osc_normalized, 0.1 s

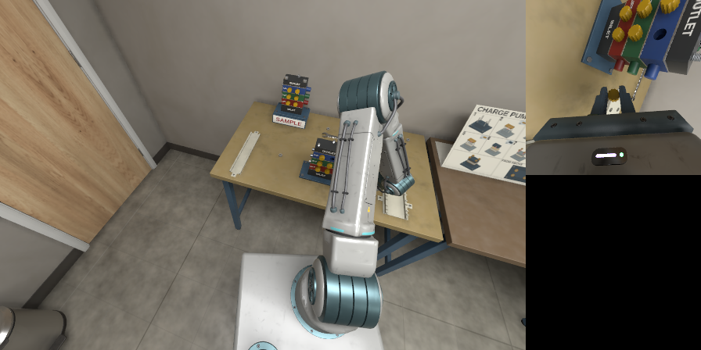R 532 -225 118, 69 16 -70, 66 24 71, 21. Base. Camera -3 153 808, 59 2 -80, 3 -100 0

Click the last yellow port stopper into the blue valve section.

[-0.035, 0.119, 0.035, -0.139, -0.056, 0.118, 1.00, 0.000, 0.000, 0.000]
